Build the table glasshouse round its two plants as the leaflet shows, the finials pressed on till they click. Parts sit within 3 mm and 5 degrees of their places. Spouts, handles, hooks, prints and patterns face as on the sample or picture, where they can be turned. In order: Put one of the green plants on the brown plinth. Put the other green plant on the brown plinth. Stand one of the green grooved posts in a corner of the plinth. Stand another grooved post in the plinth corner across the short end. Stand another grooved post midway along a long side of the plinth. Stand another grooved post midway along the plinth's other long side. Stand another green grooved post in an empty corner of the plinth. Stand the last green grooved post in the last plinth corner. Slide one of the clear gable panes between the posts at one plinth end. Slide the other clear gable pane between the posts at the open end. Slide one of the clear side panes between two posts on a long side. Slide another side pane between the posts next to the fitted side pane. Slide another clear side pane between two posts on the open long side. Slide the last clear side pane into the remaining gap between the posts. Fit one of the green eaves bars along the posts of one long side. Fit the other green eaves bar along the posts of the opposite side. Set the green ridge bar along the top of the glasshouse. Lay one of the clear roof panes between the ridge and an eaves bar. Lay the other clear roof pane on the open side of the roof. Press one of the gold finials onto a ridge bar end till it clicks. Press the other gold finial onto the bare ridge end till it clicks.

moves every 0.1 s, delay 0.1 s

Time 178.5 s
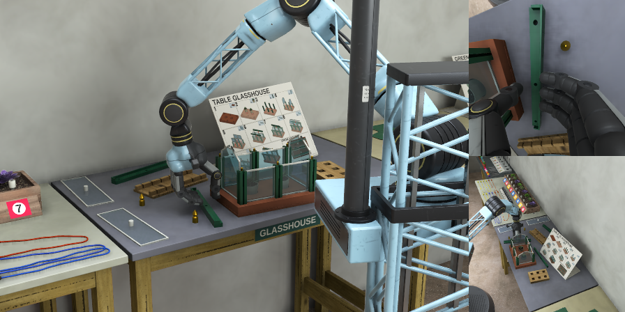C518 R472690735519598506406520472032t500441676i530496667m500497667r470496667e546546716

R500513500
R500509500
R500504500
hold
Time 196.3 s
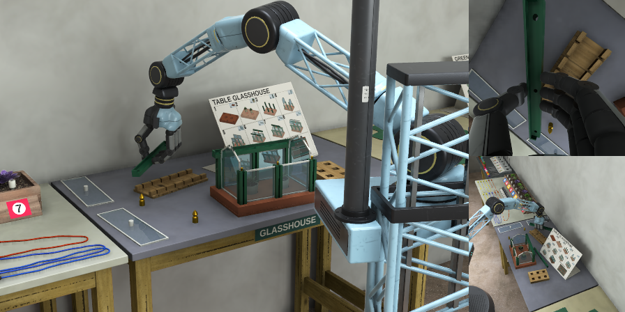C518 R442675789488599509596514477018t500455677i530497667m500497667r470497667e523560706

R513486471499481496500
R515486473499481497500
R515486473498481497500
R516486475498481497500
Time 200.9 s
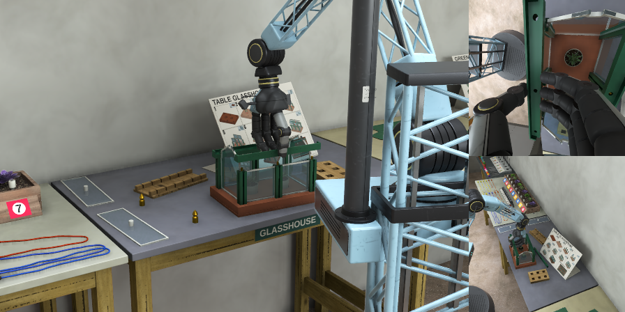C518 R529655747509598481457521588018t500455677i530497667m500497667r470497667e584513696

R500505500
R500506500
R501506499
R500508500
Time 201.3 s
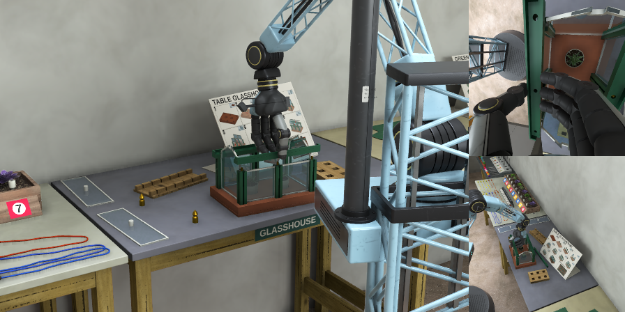C518 R529657747510597479457523587018t500455677i530497667m500497667r470497667e583515698

R500509500
R500510500
R500510500
R500508501
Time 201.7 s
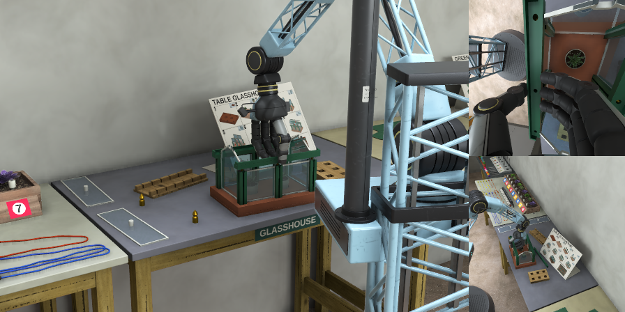C518 R529661747510597479457523587018t500455677i530497667m500497667r470497667e582516700

R500504501
hold
hold
Rt500488500i500500501m500499500r500500501
Rr500499501
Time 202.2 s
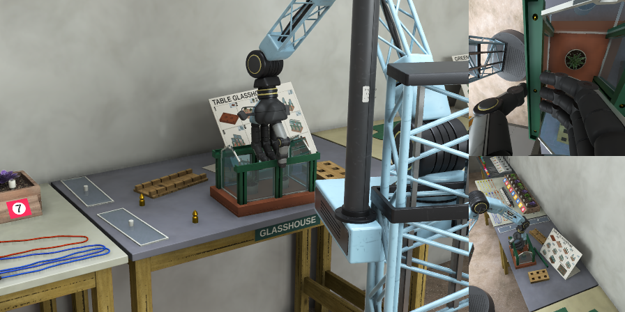C518 R529663747510597479457523587018t500455677i530496667m500496667r470496667e581517701

Rt500489500
Rt500488500
Rt500492499r500500499
Rt500496499i500500499r500501499
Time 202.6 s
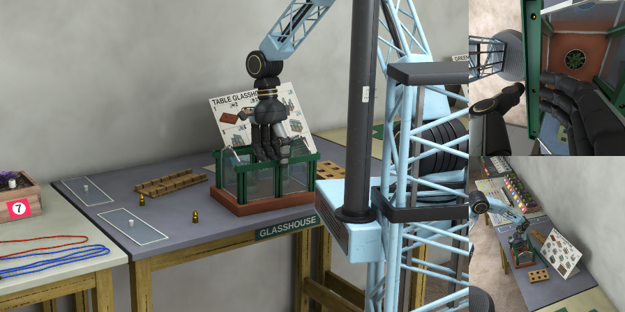C518 R529664747510597479457523587030t500442677i530496668m500496667r470496668e581517702

Rr500502499
Rr500501500
Rm500501500
Rr500499500
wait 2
R500497501
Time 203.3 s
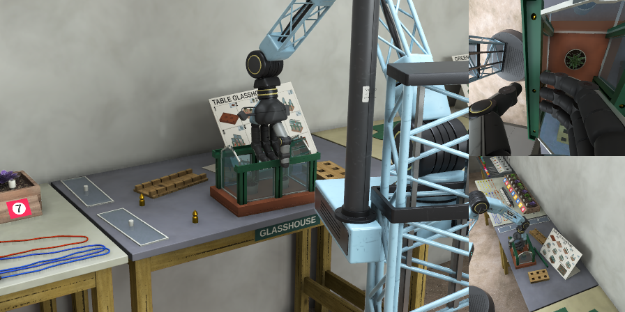C518 R529664747510597479457523587035t500439676i530496667m500497667r470496667e581517702

R499492502
R499483502t500501500m500499500
R500475501t500502500
R500473500
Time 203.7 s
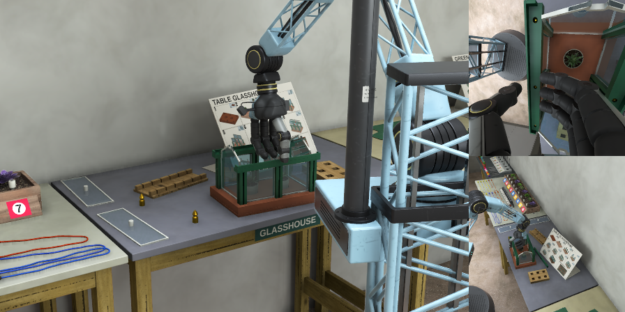C518 R528659748510597479457523587034t500439676i530496667m500496667r470496667e582516700

R500476499t500502500
R500483500
R500490500
R500496500
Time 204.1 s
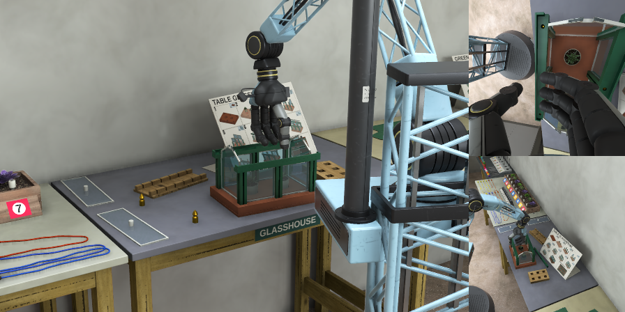C518 R529650748510597479457523588032t500440676i530496667m500496667r470496667e584512695

hold
hold
Rt500499501i500504503m500504503r500504503
Rt500490503i500525513m500524512r500525513
R500499500t500478502i500558517m500553517r500558517
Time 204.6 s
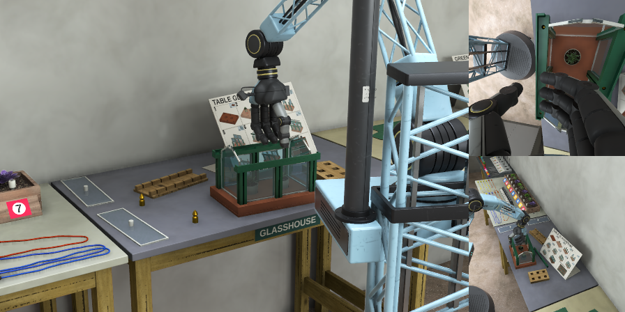C518 R528649748510597479457523587033t500440676i530497667m500496668r470497667e584512694

Rt500474501i500575511m500571512r500575511
Rt500478498i500559501m500562501r500559501
Ri500539494m500542494r500539494
Rt500492498i500522494m500525493r500522494
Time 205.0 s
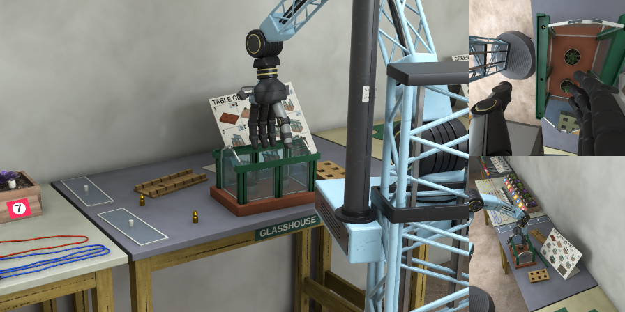C518 R528649748510597479457523587127t500415678i530569684m500565685r470568684e585512694

Rm500514496r500513496
hold
R500500501t500503499i500498499m500497499r500498499
R501499503t500507500i500493500m500492500r500493500
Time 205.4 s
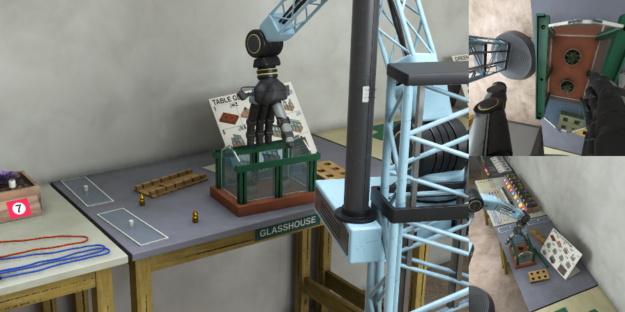C518 R528649748510597479457523587152t500407676i530590679m500590678r470590679e585512694

R501499504500500501500t500509500i500491500m500490500r500490500
R501499503t500510499i500490499m500490499r500490499
R501499503t500509499i500490499m500490499r500490499
R501499504501500500500t500508499i500490499m500490499r500490499
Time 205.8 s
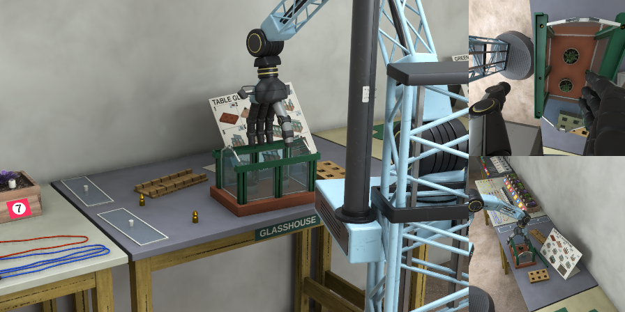C518 R529649749509597479457523587137t500417677i530579679m500578678r470579679e585512695

R501499506t500507500i500490500m500490500r500490500
R501498509501499501500t500507500i500490500m500489500r500490500
R502499512501498501500t500507499i500489500m500489500r500489500
R502499512502499501500t500508499i500489500m500488500r500489500
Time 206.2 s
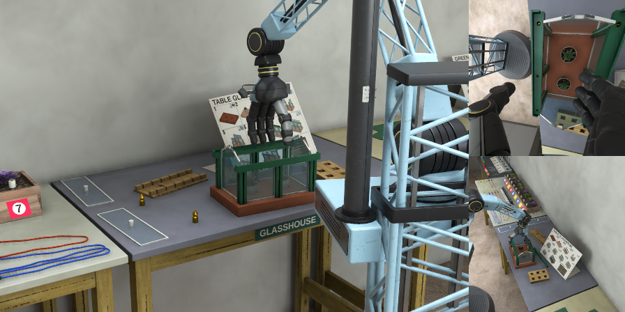C518 R529648752509598480456521587115t500427676i530567678m500565678r470566678e585513695

R502499511502499501500t500508499i500489500m500489500r500488500
R502499511502499501500t500509500i500489500m500488500r500488500
R502499514502499501500t500510500i500489500m500489500r500488500
R502499516502499501500t500510500i500488500m500488500r500489500
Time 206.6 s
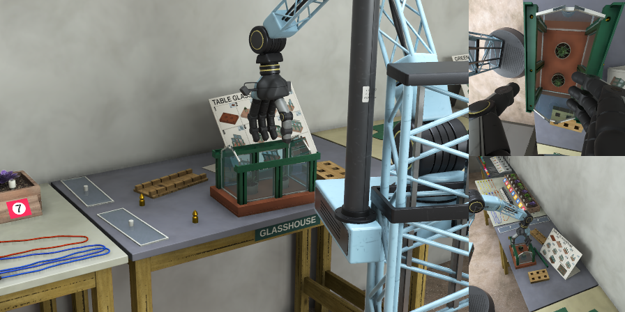C518 R530648757508598483455519587093t500435675i530553678m500551678r470552678e586513697

R503499517502498501500t500511500i500488500m500488500r500489500
R503499517502498502500t500510500i500488500m500488500r500489500
R503499517502499502500t500511500i500488500m500489500r500488500
R503499517503499501500t500511500i500488500m500489500r500488500
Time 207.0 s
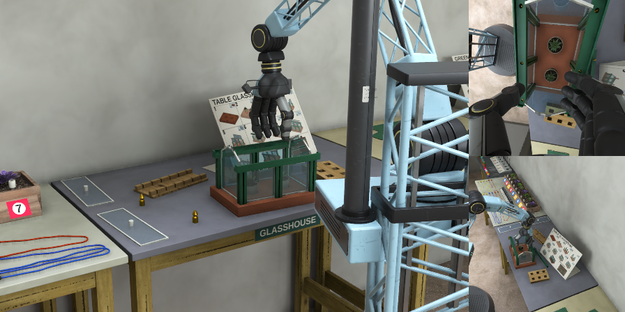C518 R530647764506599486452516586067t500447676i530539678m500537678r470539678e586514699

R503500517503498501500t500512500i500488500m500489500r500488500
R502500517502498501500t500512500i500495500m500496500r500495500
R503499517502499502500t500512500i500495500m500496500r500495500
R503499517503499502500t500512500i500497500
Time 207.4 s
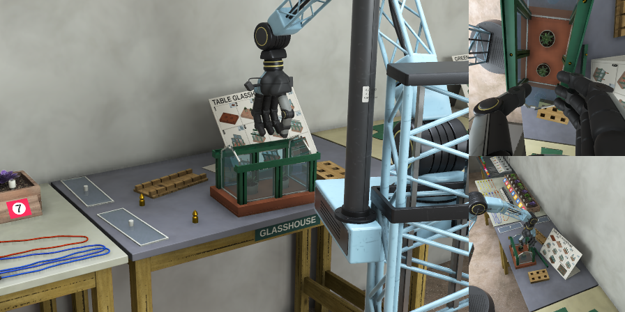C518 R531647771504599489450512586043t500460676i530526678m500525678r470526678e587516702

R503499517503498501500t500512500
R503499518502498501500t500502500i500498500m500498500r500498500
R503500518502499501500t500500501i500499500m500499500r500499500
R503500517503499501500t500502500
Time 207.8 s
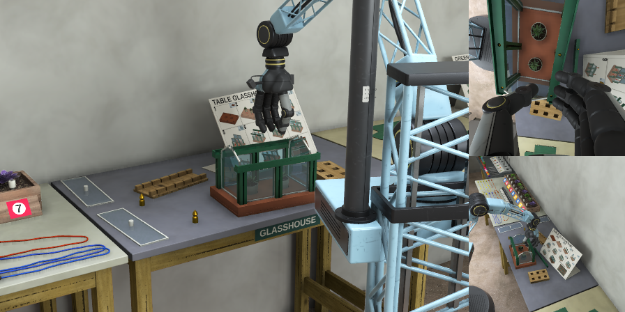C518 R532647779502600492448508585029t500472676i530523678m500523678r470523678e588517704

R502500517503498501500t500502500i500499500
R502500517502498502500t500507498i500497499m500498499r500497499
R503500513502499501500t500503500i500501500m500500501r500501500
R502500506t500503499i500499500m500499500r500499500
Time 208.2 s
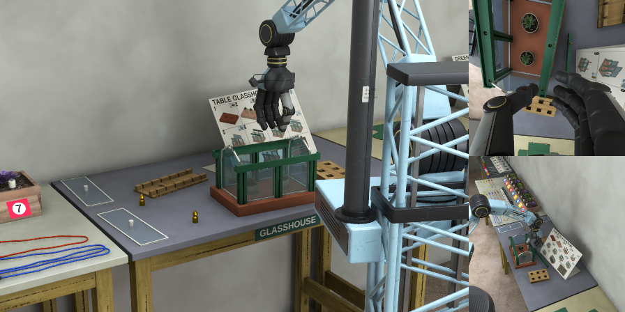C518 R533647786501600495446504584027t500473676i530522678m500523678r470522678e588519707

Rt500500501i500501501m500501501r500501501
R500500500i500501500
Ri500501500r500501500
R501500504501499501500
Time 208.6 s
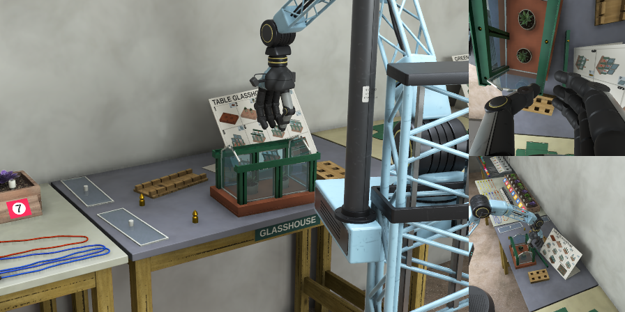C518 R534647788501600496446503584025t500475676i530522678m500523678r470523678e588520708

R501500511
R503501515502499501500
R503504517502499501500
R502505516502498501500
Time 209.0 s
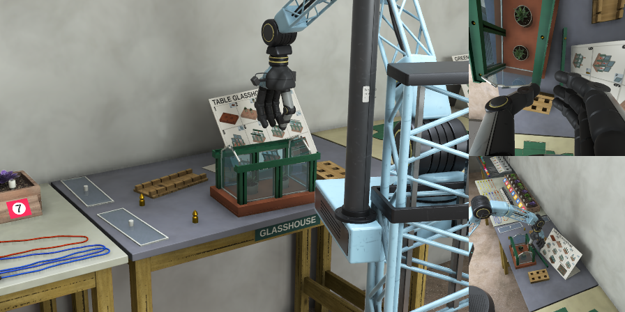C518 R534647792499600498445501583025t500475676i530523678m500523678r470523678e589521709

R502506516502498501500
R502506516503498501500
R503505516503499501500
R503507514502499501500
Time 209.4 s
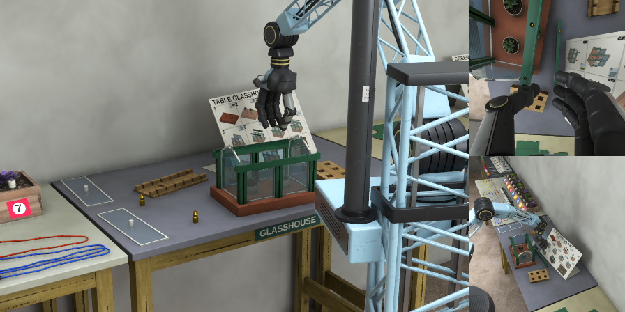C518 R535650799498600501442498582025t500475676i530523678m500523678r470523678e589523713

R502511512502499501500
R501514511502499501500
R501514510502499501500
R502514510
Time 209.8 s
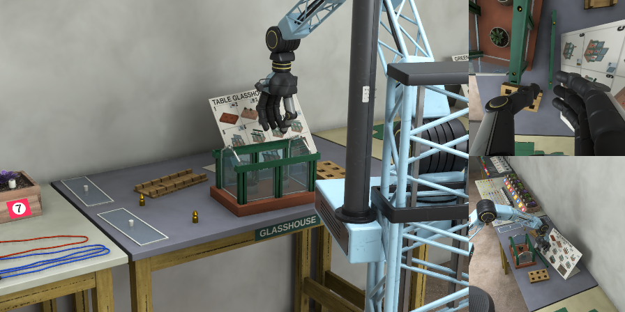C518 R535654805497600503441495581025t500475676i530523678m500523678r470523678e589527717

R502514510502499501500
R502515508
R501515505
R500515503
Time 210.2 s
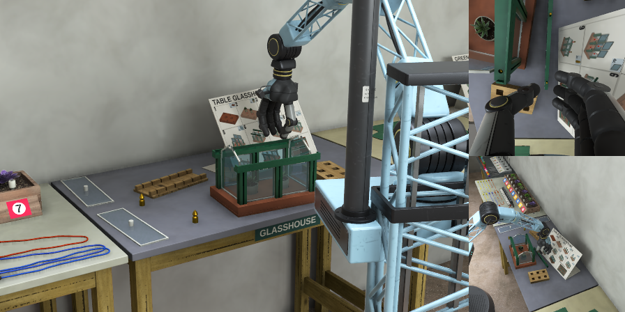C518 R536660809495600505440493580025t500475676i530523678m500523678r470523678e589530721

R500516502
R501515502501500500500e502507507
R501516502
R501519502
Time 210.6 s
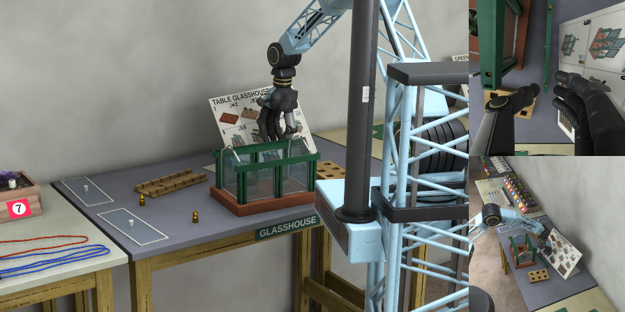C518 R536667810495600506440493580025t500475676i530523678m500523678r470523678e589533724

R499524501
R499523500
R500517499
R501508500
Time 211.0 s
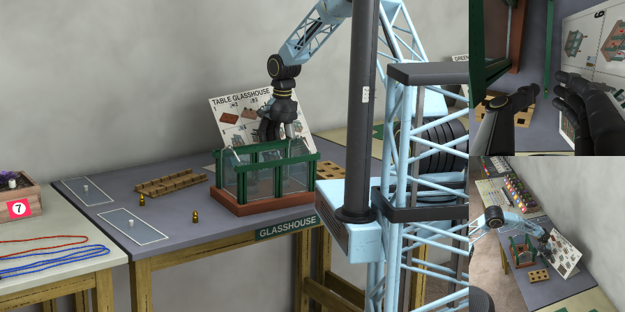C518 R536677811496600506440493580025t500475676i530523678m500523678r470523678e587538728

R501503500
hold
hold
hold
R500500500
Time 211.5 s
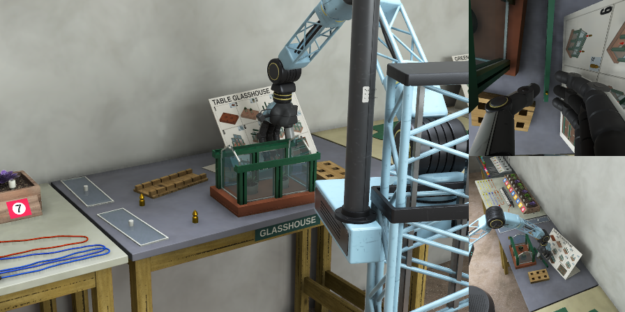C518 R536679811495600506440492580025t500475676i530523678m500523678r470523678e587539729

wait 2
R500505500
R500511500
R501516500
R501518500
R500519500
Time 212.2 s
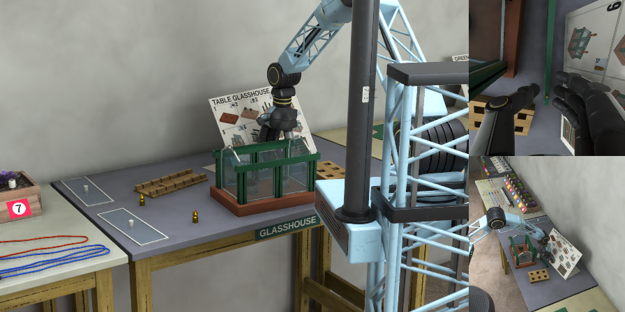C518 R536683811495600506440492580025t500475676i530523678m500523678r470523678e586541730

R500518500
R500514500
R500509500
R500505500
